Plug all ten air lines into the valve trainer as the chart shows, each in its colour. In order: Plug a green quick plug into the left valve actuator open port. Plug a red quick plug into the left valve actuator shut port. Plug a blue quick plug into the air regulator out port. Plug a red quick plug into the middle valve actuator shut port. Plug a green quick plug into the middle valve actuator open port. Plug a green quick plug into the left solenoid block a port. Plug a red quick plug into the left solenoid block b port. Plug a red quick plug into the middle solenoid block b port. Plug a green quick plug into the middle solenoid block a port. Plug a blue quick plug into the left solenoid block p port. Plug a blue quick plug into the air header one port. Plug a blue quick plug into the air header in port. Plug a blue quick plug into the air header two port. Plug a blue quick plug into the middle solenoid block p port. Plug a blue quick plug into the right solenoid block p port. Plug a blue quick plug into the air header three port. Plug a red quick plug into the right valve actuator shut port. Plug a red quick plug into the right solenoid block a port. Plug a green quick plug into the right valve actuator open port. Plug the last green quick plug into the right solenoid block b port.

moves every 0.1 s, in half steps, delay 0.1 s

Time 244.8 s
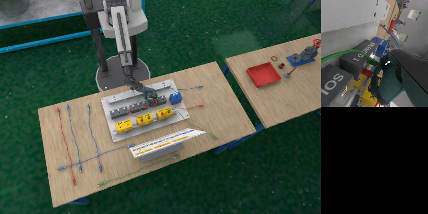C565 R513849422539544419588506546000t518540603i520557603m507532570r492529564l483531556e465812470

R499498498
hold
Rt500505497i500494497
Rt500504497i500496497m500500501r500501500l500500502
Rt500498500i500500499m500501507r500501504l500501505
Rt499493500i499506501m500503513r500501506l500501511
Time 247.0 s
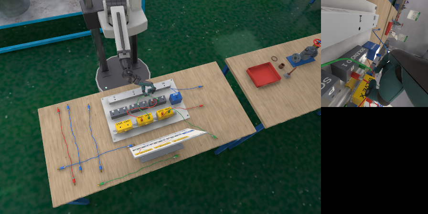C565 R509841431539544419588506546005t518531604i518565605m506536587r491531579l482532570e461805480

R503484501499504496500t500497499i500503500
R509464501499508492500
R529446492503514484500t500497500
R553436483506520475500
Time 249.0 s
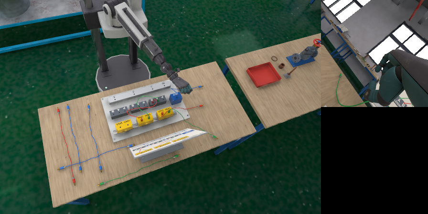C565 R571816421536576445554435446010t518528604i518568605m506536587r491531579l482532570e522791479

R561528497546514481500
R559534498544514482500
R558546502545514484500
R554558504548514487500
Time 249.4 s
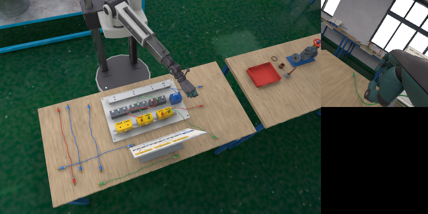C565 R584823422543585468538451422010t518528604i518568605m506536587r491531579l482532570e534791475

R551574507550514491500
R550590508547512494500
R541604509542510498500
R531610508535508502500
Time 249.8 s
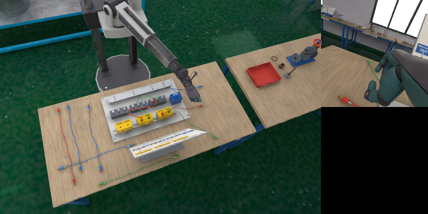C565 R596841424547588494527479406010t518528604i518568605m506536587r491531579l482532570e546800469

R519598506525504504500
R511582502515502505500
R504562501508500505500
R500546500504500505500
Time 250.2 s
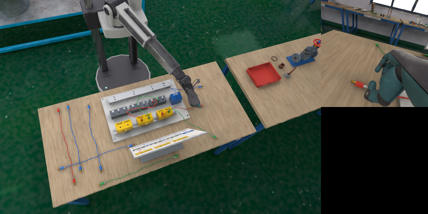C565 R600861426544589507524495403010t518528604i518568605m506536587r491531579l482532570e551812466

R497524499
hold
hold
hold
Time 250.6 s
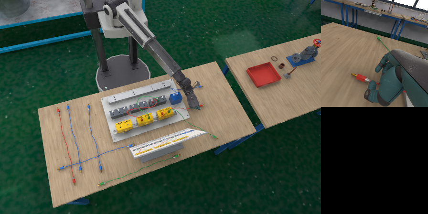C565 R600865426543590508525496403010t518528604i518568605m506536587r491531579l482532570e552815465

R499500498
R509504501500498500500
R524508508500494500500
R531516510502492499500
R524522506502494499500
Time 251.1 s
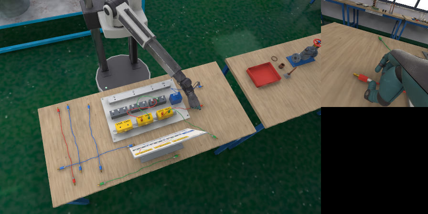C565 R603866427542590509527496404010t518528604i518568605m506536587r491531579l482532570e555816465

R514524503500496500500
R508522504
R503518501
R502516499
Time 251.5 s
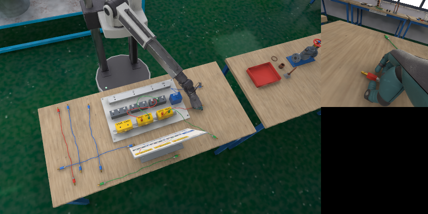C565 R606871428542590510530497405010t518528604i518568605m506536587r491531579l482532570e557820465

R499512498
hold
hold
Ri499500500
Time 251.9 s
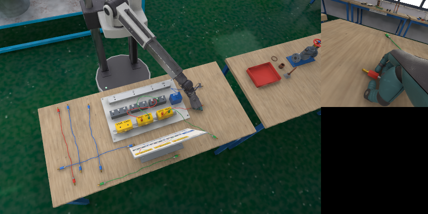C565 R606873428542590510530497405009t518528603i518568605m506536587r491531579l482532570e557821465

Rt499499501
Rt499503501i500497500
Rt499504501i500496500
Ri500496500
Rt499503500i501495499
Rt499503500i501495499
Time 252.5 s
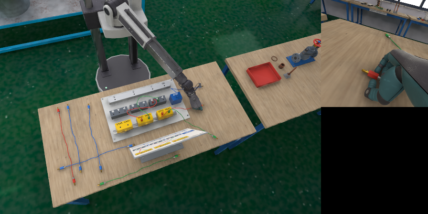C565 R606873429542590510530497405004t518531604i518563605m506536587r491531579l482532570e557821465

Ri501495499
Rt499502501i500495499
Rt499501500i500498499r500500499
Rt500505498i501494497m501499497r500499497l501499498
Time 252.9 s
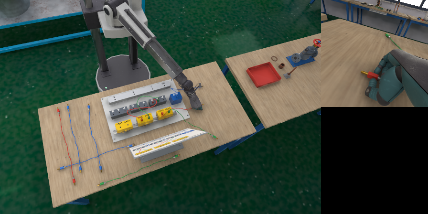C565 R606873429542590510530497405000t518532604i519560605m506536587r491531579l482532570e557821465

Rt500509496i502491494m501498496r501499496l502499496
R499498498i502490494m500498496r501499496
R499492498t500508497m500498496r500499496l502500496
R499484498t500507497i502492496m500498496r500499496l501499496
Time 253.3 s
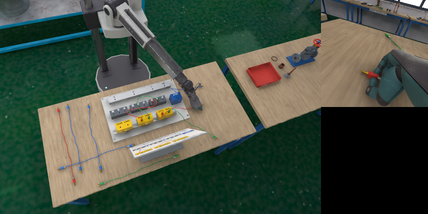C565 R606872428542590510530497405000t518534604i519557603m506534582r492530574l483531565e557821465

R497478499t500504498i501496499m500499496r500499496l501499496
R496470499t499503497i500498499m500499496r500499496l501499496
R493462498i500497499m500499496r500499496
R494466496m500499496r500499496l500500498
